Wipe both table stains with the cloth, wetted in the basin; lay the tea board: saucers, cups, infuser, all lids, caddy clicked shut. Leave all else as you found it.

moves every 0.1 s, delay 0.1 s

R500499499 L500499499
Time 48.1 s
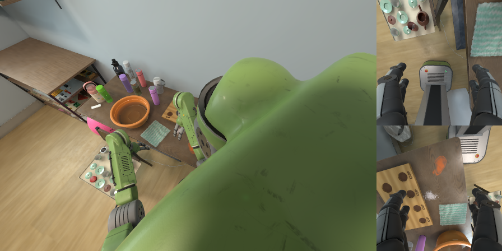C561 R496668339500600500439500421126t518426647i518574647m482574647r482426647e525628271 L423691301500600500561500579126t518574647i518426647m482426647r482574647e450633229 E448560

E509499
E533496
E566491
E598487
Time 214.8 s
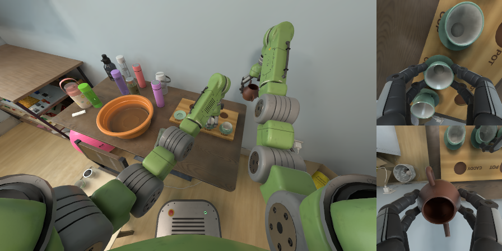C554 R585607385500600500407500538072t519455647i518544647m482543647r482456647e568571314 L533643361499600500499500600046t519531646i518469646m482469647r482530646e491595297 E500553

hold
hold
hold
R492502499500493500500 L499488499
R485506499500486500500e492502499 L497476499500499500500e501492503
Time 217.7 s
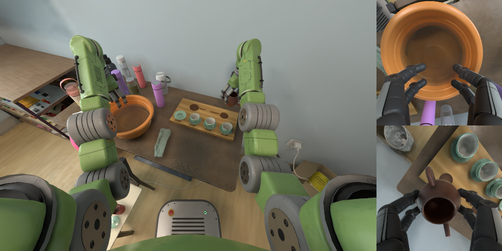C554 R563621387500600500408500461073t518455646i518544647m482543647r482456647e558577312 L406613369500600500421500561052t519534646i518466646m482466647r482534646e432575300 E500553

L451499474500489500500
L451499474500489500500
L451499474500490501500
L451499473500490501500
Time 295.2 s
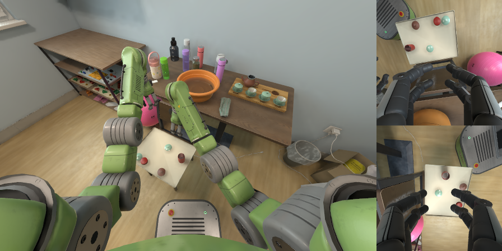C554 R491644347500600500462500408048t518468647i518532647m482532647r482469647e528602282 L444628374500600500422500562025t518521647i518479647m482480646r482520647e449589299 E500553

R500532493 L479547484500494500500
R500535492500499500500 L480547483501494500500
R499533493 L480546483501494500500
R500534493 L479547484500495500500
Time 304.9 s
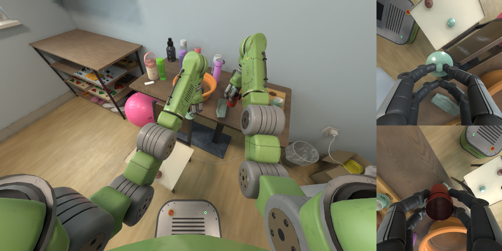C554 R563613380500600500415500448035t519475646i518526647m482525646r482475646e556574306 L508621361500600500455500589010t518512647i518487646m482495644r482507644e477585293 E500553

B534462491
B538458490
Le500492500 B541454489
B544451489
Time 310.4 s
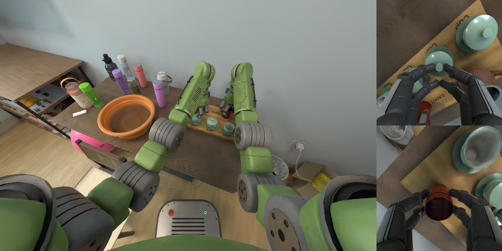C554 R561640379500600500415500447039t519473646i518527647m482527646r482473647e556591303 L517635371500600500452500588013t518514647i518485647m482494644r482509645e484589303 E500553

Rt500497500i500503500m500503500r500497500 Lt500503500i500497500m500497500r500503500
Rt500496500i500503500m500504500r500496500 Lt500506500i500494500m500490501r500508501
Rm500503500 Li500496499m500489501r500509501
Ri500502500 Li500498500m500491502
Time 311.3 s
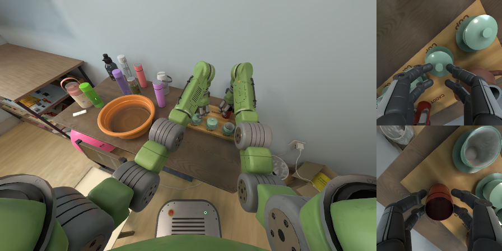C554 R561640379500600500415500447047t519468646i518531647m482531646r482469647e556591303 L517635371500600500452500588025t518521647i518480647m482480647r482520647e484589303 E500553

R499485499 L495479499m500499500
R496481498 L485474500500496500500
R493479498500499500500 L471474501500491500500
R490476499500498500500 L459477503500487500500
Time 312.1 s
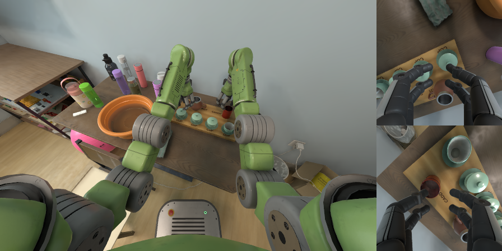C554 R551623379500600500419500441037t519474646i518527647m482527646r482474647e551580304 L490620374501600500427500569025t518521647i518479647m482479647r482520647e470582303 E500553

R468486497500494500500t500502500i500498500m500498500r500502500 L448492505500483501500
R467487498500494500500t500504500i500496500m500496500r500504500 L449492504500484500500
R467488497500493500500t500503501i500497501m500497501r500503501 L449492504500486500500
R468489497500494500500t500501500i500499500m500499500r500501500 L449492504500492501500
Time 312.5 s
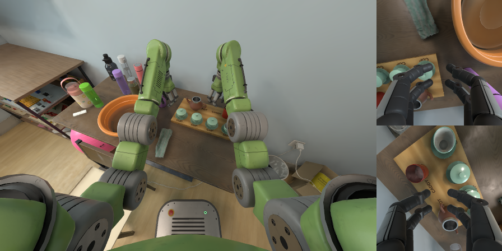C554 R539619378500600500424501434031t519476646i518524646m482524646r482477646e546578304 L470617376501600500414500551025t518521647i518479647m482479647r482520647e462581303 E500553

R470489497500494500500t500503499i500495499m500495499r500505499 L449492504
R473490498500495501500t500502500i500498500m500498500r500502500e487495505 L451492505
R476492498500496501500i500497499m500497499r500503499e489497506 L455493504500500500500
R480493498500496500500t500505499i500493498m500493498r500508498e490498506 L463494503
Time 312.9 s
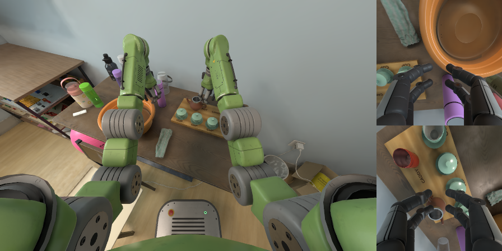C554 R525614377500600500431500428025t519479646i518520646m482520646r482480646e539575305 L446614378500600500412500547025t518521647i518479647m482479647r482520647e450576305 E500553

R484494498500497500500t500501500i500499500m500499500r500501500e492497505 L473495502
R492497498500498500500i500502501m500502501r500497501e496498504 L486497500
R498498498t500498501m500504502e499499503
R501499498e500500503
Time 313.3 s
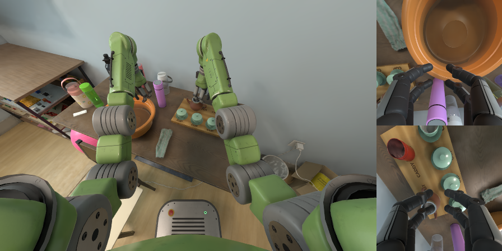C554 R521613377501600500433500426023t519480646i518519646m482519646r482481646e537574305 L439613379500600500412500547025t518521647i518480647m482479647r482520647e446575306 E500553

Re501500503
hold
hold
R501500498 L501499498
L502499498
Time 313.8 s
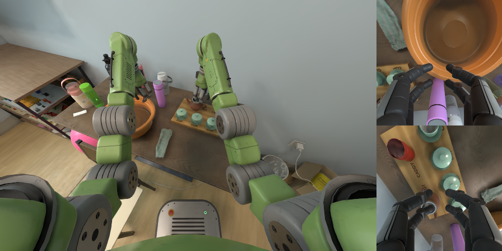C554 R521613377500600500433500426024t519480647i518520646m482520647r482480646e537574305 L439613379500600500412500547025t518521647i518480647m482479647r482520647e446575306 E500553

hold
hold
hold
B500500502
B500502508
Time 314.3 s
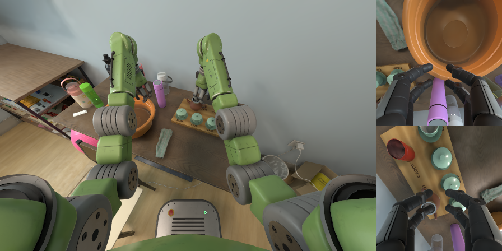C554 R521613377500600500433500426024t519480647i518520646m482520647r482480646e537575305 L439613379500600500412500547025t518521647i518479647m482479647r482520647e446575306 E500553

B500504517
B500506526
B499508535
B499510543
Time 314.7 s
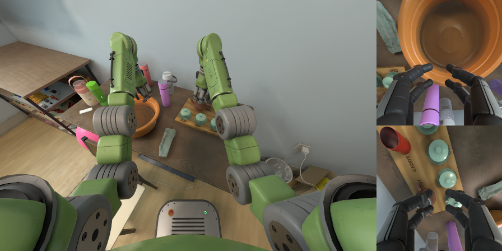C554 R521613377500600500433500426024t519480647i518520646m482520647r482480646e535575305 L439613379500600500412500547025t518521647i518479647m482479647r482520647e444575305 E500553

B499512550
R500499498 B499513557
B499515564
B498516569
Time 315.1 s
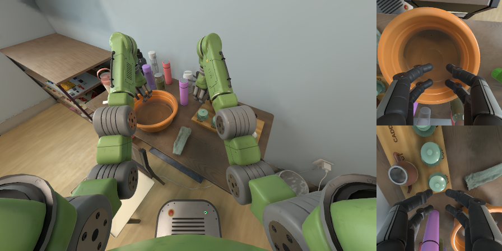C554 R521613377500600500433500426024t519480647i518520646m482520647r482480646e534575306 L439613379500600500412500547025t518521647i518479647m482479647r482520647e443575304 E500553

B498517573
B498517577
B498518579
B498518581
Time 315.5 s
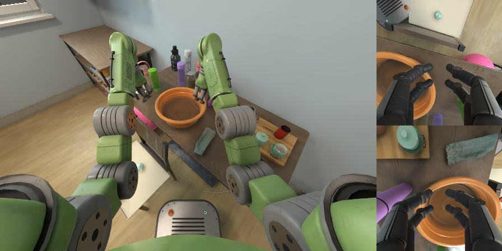C554 R521613377500600500433500426024t519480647i518520646m482520647r482480646e533575306 L439613379500600500412500547025t518521647i518480647m482479647r482520647e443575303 E500553

B498518581
B498519581
B498519579
B498518578
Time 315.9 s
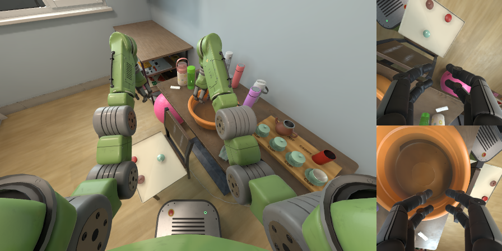C554 R521613377500600500433500426024t519480647i518520646m482520647r482480646e533575306 L439613379500600500412500547025t518521647i518479647m482479647r482520647e443575303 E500553

B498516574
B498515569
B498515563
B499514558
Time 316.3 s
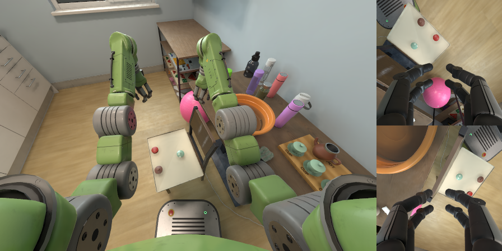C554 R521613377501600500433500426024t519480647i518520646m482520647r482480646e534575305 L439613379500600500412500547025t518521647i518480647m482479647r482520647e444575304 E500553

B499512551
B499509543
B499508535
B500506527
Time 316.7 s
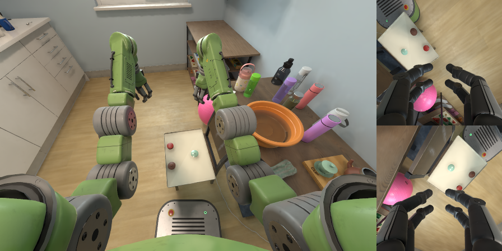C554 R521613377501600500433500426024t519480647i518520646m482520647r482480646e536575305 L439613379501600500412500547025t518521647i518480647m482479647r482520647e446575305 E500553

B500504519
B500502509
hold
hold
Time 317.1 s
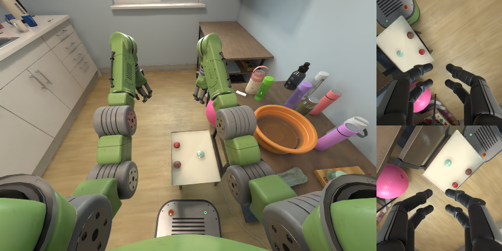C554 R521613377501600500433500426024t519480647i518520646m482520647r482480646e537575305 L439613379500600500412500547025t518521647i518480647m482479647r482520647e447575306 E500553

hold
hold
hold
R500509496 L504508494500501500500
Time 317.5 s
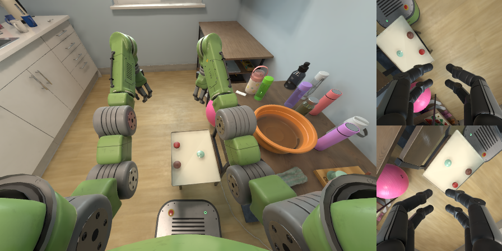C554 R521613377500600500433500426024t519480647i518520646m482520647r482480646e537575305 L439613379500600500412500547025t518521647i518480647m482479647r482520647e446575306 E500553

R501519493 L509518489500502500500
R501528491 L514529484500503500500
R501534490 L517535481500504500500
R501539488e502529489 L519540478500505500500e509529478
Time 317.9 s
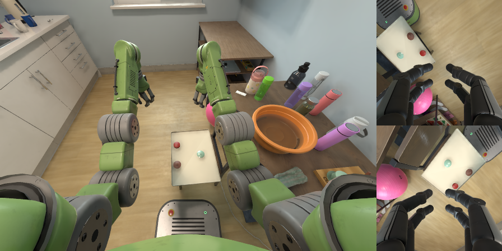C554 R521621375500600500433500426024t519480647i518520646m482520647r482480646e537582303 L442621375500600500413500550025t518521647i518479647m482479647r482520647e448583302 E500553

R501542488e503528487 L520542478500505500500e509525474
R501542488500501500500 L520542478500505500500
R501544487 L519542478500504500500
R501543488 L519542478500504500500
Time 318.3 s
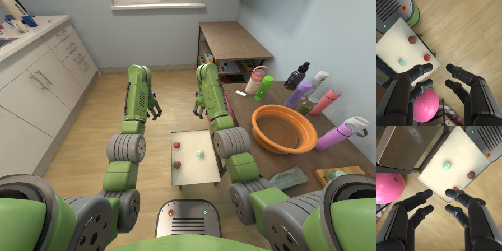C554 R521641370500600500432500426024t519480647i518520646m482520647r482480646e538598296 L452641365500600500418500557025t518521647i518479647m482479647r482520647e453599288 E500553

R501543488 L519543478499505500500
R501543488 L520543477499505500500
R501543488 L519542478500505500500
R501543488 L519542478500505500500
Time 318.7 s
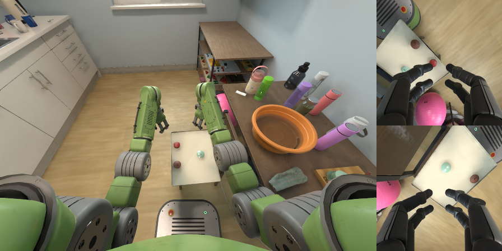C554 R522658366500600500432500426024t519480647i518520646m482520647r482480646e539608292 L459658357500600500421500562025t518521647i518479647m482479647r482520647e455609281 E500553

R500543487 L519543478500504500500
R500543487501501501500 L519542478500504499500
R501543488 L520542478500505499500
R501543488 L519542478501505500500
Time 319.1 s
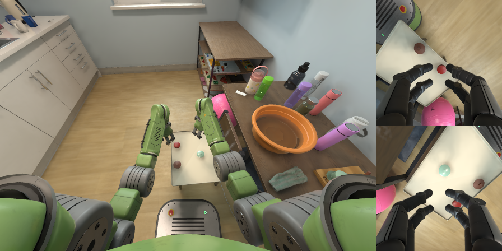C554 R522678361500600500432500427024t519480647i518520646m482520647r482480646e540619286 L468677348500600500426500567025t518521647i518479647m482479647r482520647e457620272 E500553

R501543488500500500500 L519543478501505500500
R501543488 L519543477500505500500
R500541489 L518541478500504500500
R500539489501501500500 L517540480500504499500
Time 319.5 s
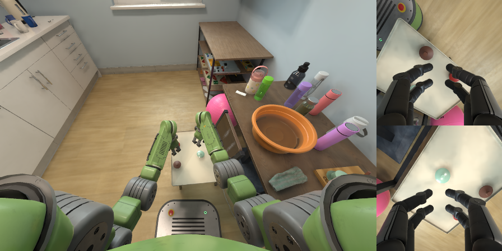C554 R522699355500600499432500427024t519480647i518520646m482520647r482480646e541627281 L477698337499600500432500573025t518521647i518479647m482479647r482520647e459630262 E500553

R500534490 L516537482501504499500
R500528492 L513530485501503500500
R500522495 L509523489500503500500
R500512497 L504512495
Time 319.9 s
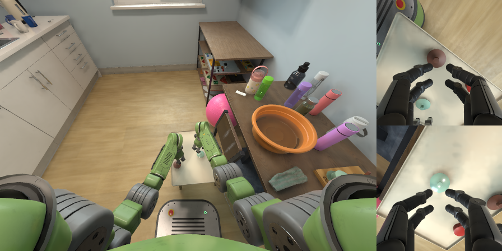C554 R522714352500600500431500428024t519480647i518520646m482520647r482480646e541631280 L484713330499600500436500576025t518521647i518479647m482479647r482520647e460634259 E500553

hold
hold
L500499499
hold
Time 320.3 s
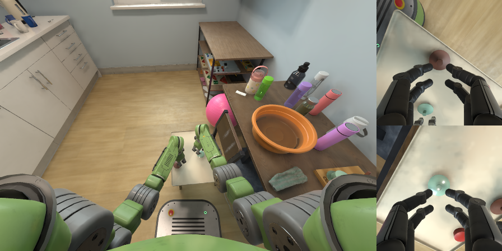C554 R522716351500600500431500428024t519480647i518520646m482520647r482480646e541631280 L484715330500600500436500577025t518521647i518479647m482479647r482520647e460634259 E500553

hold
R500500500 L500499500
L500499501
R500499500
hold
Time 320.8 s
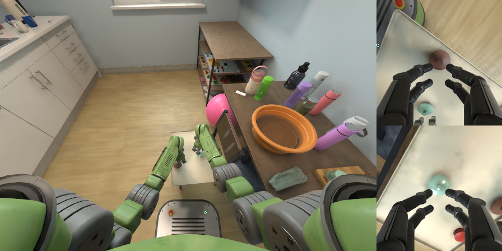C554 R522716351500600500431500428024t519480647i518520646m482520647r482480646e541631280 L484715330500600500436500577025t518521647i518479647m482479647r482520647e460634259 E500553

hold
hold
R500508500 L499509499
R500516500 L499517499501500499500
R500518499 L500519500
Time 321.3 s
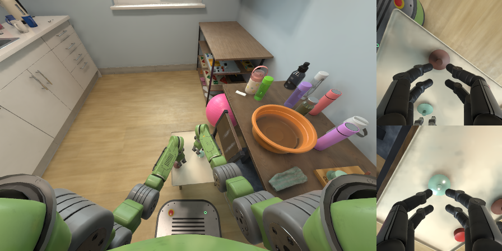C554 R522717352500600500431500427024t519480647i518520646m482520647r482480646e541631281 L484717330500600500436500577025t518521647i518479647m482479647r482520647e460635260 E500553

R500515499500500500500 L500516500
R500509499 L500509499
hold
hold
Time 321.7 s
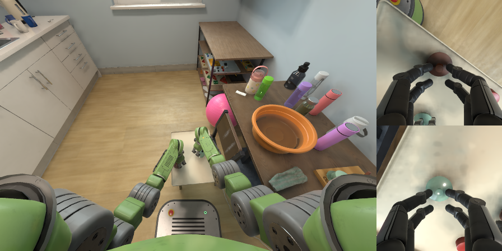C554 R522724351500600500431500428024t519480647i518520646m482520647r482480646e540631283 L484724330501600500436500577025t518521647i518479647m482479647r482520647e460636260 E500553

Rt500503500i500498500m500497500r500502500 Lt500496499i500503500m500503500r500497500
Rt500505500i500493500m500495500r500508500 Lt500494499i500505500m500505500r500495500
Rt500505500i500491500m500495500r500510500 Lt500494500i500505500m500505500r500495500
Rt500505500i500496500m500495500r500505500 Lt500495500i500505500m500505500r500495500
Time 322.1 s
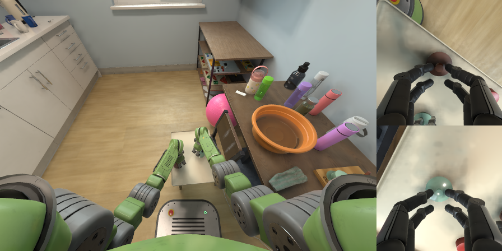C554 R522724352500600500431500428017t519483647i518516646m482517647r482484646e540631283 L484724330501600501436500577018t518516646i518483647m482482647r482517647e460636260 E500553

Rt500505500i500496500m500495500r500504500 Lt500496500i500505500m500505500r500495500
Rt500502499i500497499m500498499r500502499 Lt500499499i500502499m500501499r500499499
Rt500504498i500491497m500494497r500507497 Lt500496498i500507497m500505498r500495498
Rt500507496i500486494m500490495r500511495 Lt500492497i500511495m500509496r500491496
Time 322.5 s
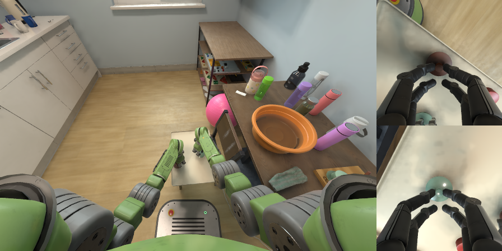C554 R522724352500600500431500428012t519486647i518514647m482512646r482489646e540631283 L484724330501600501436500577013t518514647i518485647m482487646r482513646e460636260 E500553

Rt500509496i500486494m500490496r500510496 Lt500490497i500513495m500511496r500489496
Rt500510496m500492497r500507497 Lt500491496
Lt500491496i500514495
Rm500494498 Lm500505498r500495498
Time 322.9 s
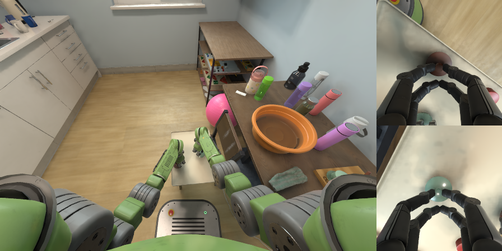C554 R522724352500600500431500428010t519486646i518512646m482507644r482495643e540631283 L484724330501600501436500577011t518513646i518486646m482494644r482506644e460636260 E500553

hold
R500498500 L500498500
R501489500 L500489501
R501478501 L500477502500499500500
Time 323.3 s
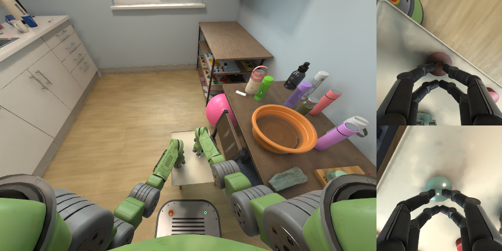C554 R522722352500600500431500428010t519486646i518512646m482507644r482495643e540631282 L484722330501600501436500577011t518512646i518486646m482494644r482506644e460636260 E500553

R502466504500501500500 L500465507
R503457507 L499456512500498500500
R504451510500502500500 L499450517
R505448512 L499449521499498501500
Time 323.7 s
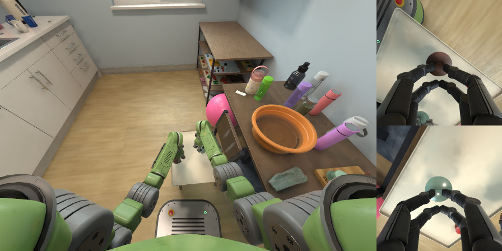C554 R523705355500600501430500429010t519486646i518512646m482507644r482495643e542629281 L484704335501600501435500576011t518512646i518486646m482494644r482506644e460632262 E500553

R505447513499502500500 L499448523499497501500
R505448513499503500500 L499448523
R505448513499503499500 L499448523500498500500
R505447513499502499500 L499448522500498500500
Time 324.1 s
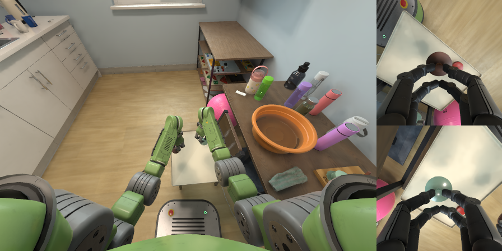C554 R525682360500600500427500431010t519486646i518512646m482507644r482495643e542622285 L483681345500600501432500573011t518512646i518486646m482494644r482506644e462624271 E500553

R505447513500502500500e498486512 L499448522500498500500e505470526
R506447514500502500500 L499448523500498500500
R506447514499502500500 L499448523500498500500
R505447513499502500500 L499449522499497500500
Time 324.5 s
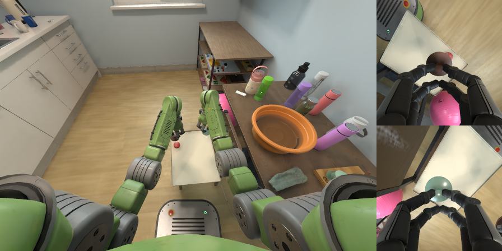C554 R528659367499600500425500434010t519486646i518512646m482507644r482495643e542613292 L483659356501600501430500571011t518512646i518486646m482494644r482506644e464611281 E500553

R505448513500502499500 L498449522
R505447513500502499500 L498448522500498501500
R506447513499502500500 L499448522500498501500
R506448512499502500500 L499448522501498500500
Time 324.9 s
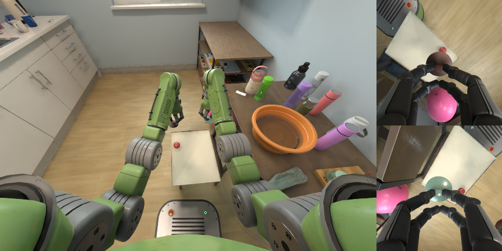C554 R530639372500600500423500436010t519486646i518512646m482507644r482495643e542601298 L482640364500600500427500569011t518512646i518486646m482494644r482506644e465599290 E500553

R505449512500502500500 L499449521501498500500
R504451511500502500500 L499452520500498500500
R504460509500502500500 L499460516500498500500
R503471506 L499470512
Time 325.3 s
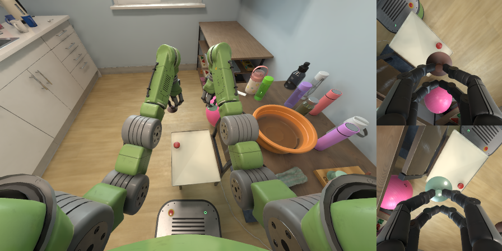C554 R532616378500600500421499438010t519486646i518512646m482507644r482495643e542579306 L481617374500600500425500566011t518512646i518486646m482494644r482506644e466577302 E500553

R502484502 L499484505
hold
L500499498
L500499499
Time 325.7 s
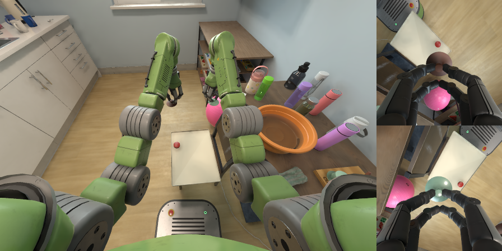C554 R532613379500600500421500438010t519486646i518512646m482507644r482495643e542576307 L481613376500600500425500566011t518512646i518486646m482494644r482506644e466574304 E500553

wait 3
L500499498
R499499498
hold
Re499494498
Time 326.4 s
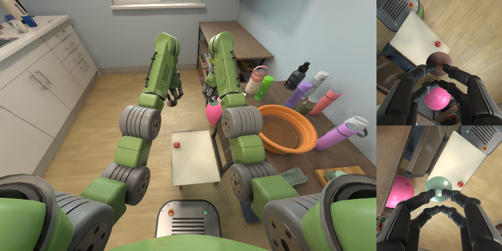C554 R532613379500600500421500438010t519486646i518512646m482507644r482495643e542576306 L481613376500600500425500566011t518512646i518486646m482494644r482506644e466574304 E500553

Re500493499 Le500501502
L499499498
B500500497
B500498489
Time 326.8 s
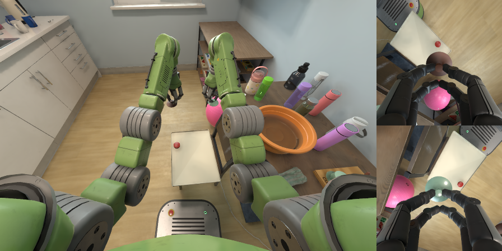C554 R532613379500600499421499438010t519486646i518512646m482507644r482495643e542575306 L481614376500600500425500566011t518512646i518486646m482494644r482506644e466575304 E500553

B500497478
B500495466
B500494455
B500492446
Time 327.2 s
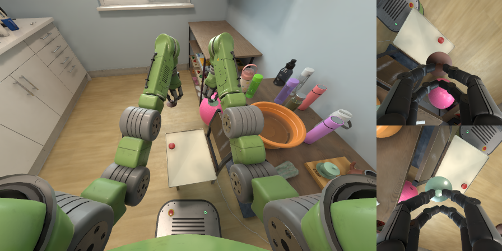C554 R532613379500600500421500438010t519486646i518512646m482507644r482495643e543575306 L481614376500600500425500566011t518512646i518486646m482494644r482506644e467575303 E500553

B500491437
L501499498 B500490431
B500490427
B500489424
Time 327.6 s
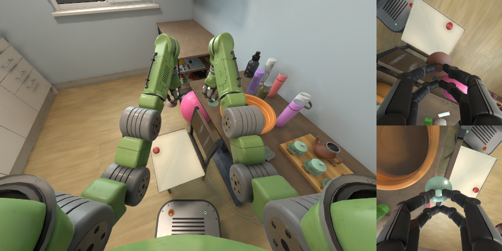C554 R532613378500600499421499438010t519486646i518512646m482507644r482495643e542575306 L481614376500600500425500566011t518512646i518486646m482494644r482506644e466575303 E500553

R500499498 B500489423
B500489424
B500490427
B500490432
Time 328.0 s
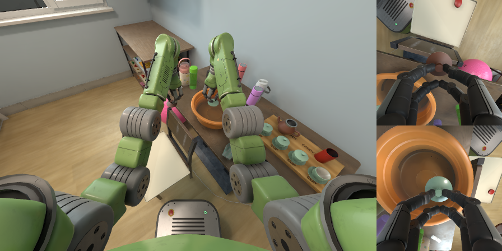C554 R532614378500600499421499438010t519486646i518512646m482507644r482495643e542575305 L481614376500600500425500566011t518512646i518486646m482494644r482506644e466575303 E500553

B500491439
B500492447
B500494456
B500496467
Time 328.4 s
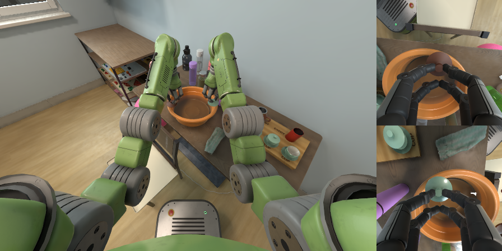C554 R532614378499600500421499438010t519486646i518512646m482507644r482495643e542575306 L481614376500600500425500566011t518512646i518486646m482494644r482506644e466575303 E500553

B500497478
B500498490
B500499494
B501499488
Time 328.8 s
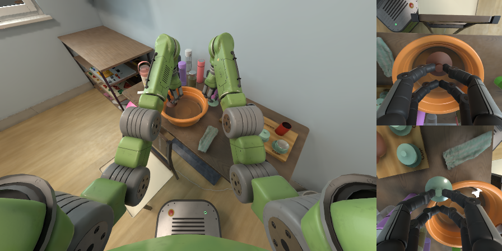C554 R532613379500600500421499438010t519486646i518512646m482507644r482495643e542575306 L481614376500600500425500566011t518512646i518486646m482494644r482506644e466575303 E500553

B502498476
B503497465
B504496455
B505495447
